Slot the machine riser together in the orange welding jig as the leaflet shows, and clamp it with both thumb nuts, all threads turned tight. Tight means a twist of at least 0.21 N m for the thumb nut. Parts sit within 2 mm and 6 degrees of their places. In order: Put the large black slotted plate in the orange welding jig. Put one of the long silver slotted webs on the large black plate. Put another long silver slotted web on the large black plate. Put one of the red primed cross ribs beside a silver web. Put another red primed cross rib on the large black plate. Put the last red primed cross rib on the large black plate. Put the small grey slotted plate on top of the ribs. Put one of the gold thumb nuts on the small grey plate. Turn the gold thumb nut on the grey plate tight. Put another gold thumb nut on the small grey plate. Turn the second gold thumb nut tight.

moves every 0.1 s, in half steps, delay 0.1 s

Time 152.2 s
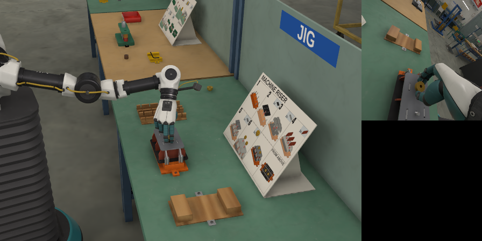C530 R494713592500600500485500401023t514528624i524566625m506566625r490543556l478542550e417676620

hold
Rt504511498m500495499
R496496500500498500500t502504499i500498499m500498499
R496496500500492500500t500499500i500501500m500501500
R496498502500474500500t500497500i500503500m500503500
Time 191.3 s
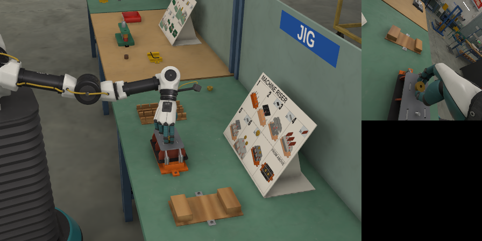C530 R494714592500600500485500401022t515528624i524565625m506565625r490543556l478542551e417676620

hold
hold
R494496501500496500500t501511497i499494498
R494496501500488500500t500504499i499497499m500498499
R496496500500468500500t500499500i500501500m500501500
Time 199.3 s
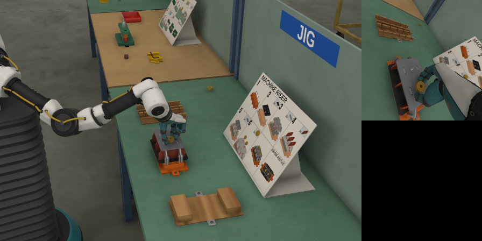C530 R494714592500600500549500587031t515524624i524570625m506570625r490540566l479539560e409686581

R496494500500460500500
R496496500500460500500
R496496505500468500500
R493494504500482500500
hold
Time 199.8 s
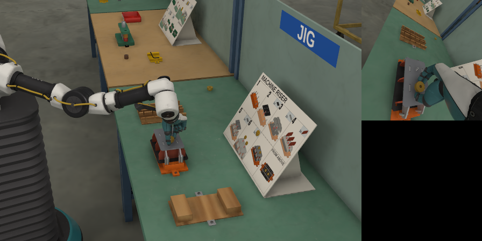C530 R494714593500600501522499598031t515524624i524570625m506570625r490540566l479539560e416672589

R493496499
hold
hold
R495494503499504498500t500505500i500496500m500496500
R495494503499510498500
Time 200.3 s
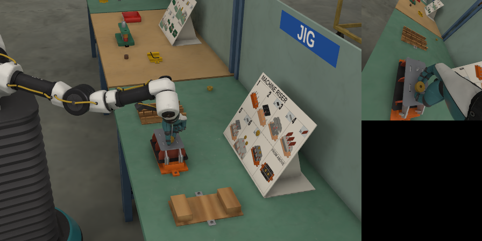C530 R494714592500600500522500597030t515524624i524569625m506569625r490540566l479539560e416673589

R496496500500526500500
R496496500500540500500t501502499i500501500m500501500
R494498501500548500500t501507498i499498499m500499499r500500499l500500499
R495498503500550500500t502512497i499495499m500496499r500500497l501500497
R495496503500560500500t502513497i499494499
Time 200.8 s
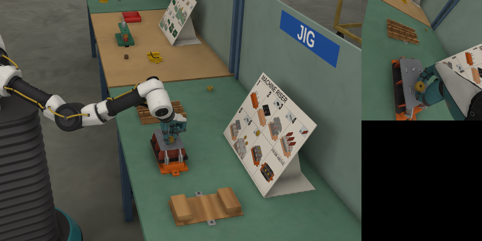C530 R494714592500600500549500587025t514527624i524567625m506567624r490540565l479539559e410685582

R496496502500576500500t503511498i499495499r500500497
R496496502502590499500t503512497m500496498r500500497l501500498
R497498504502598499500l500500498
R497498504500602500500t503513497i499493498m500494498r500500497l500500498
R499496503501604502500t504513497r500500497l500500498
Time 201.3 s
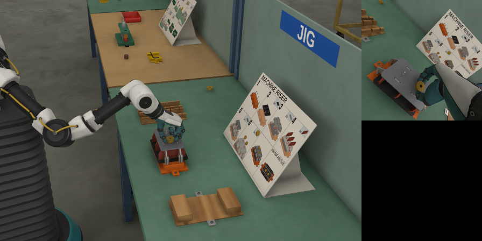C530 R494714592500600500595500532023t513528624i524566625m506567624r490540561l479539555e399698575

R499496503501606502500
R499498503498608501500r500501498l500501498
R498498501498608501500
R498496501498608501500
R498496501499610503500t507514497r499501499l500501499
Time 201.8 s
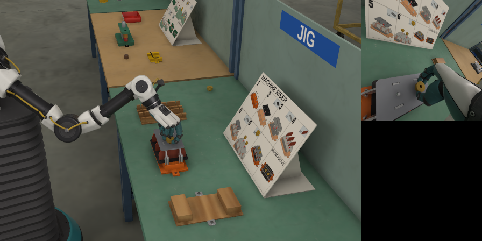C530 R494714592501600501576500436022t510528624i524565625m507566624r491541558l479540552e404704601

R496496502497606504500
R497496504497600504500t511514497m499496499r499501499l500501499
R498496505498582501500
R501494506498566501500t514511498i499495499m499498500r500501499
R502496504500558500500t514509498i499496499m500500501
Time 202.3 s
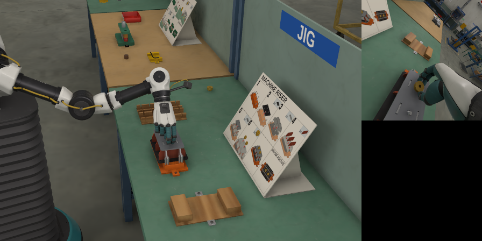C530 R493714592501600500514500401018t506531623i524565625m506563624r490542557l478541552e412691615

R502496504500550500500t514507499i499497499m500501500r500501499
R499496503501532502500t510506499
Rr500501500
R496496500
R496496500500500500500t504511497i499494499m500495498
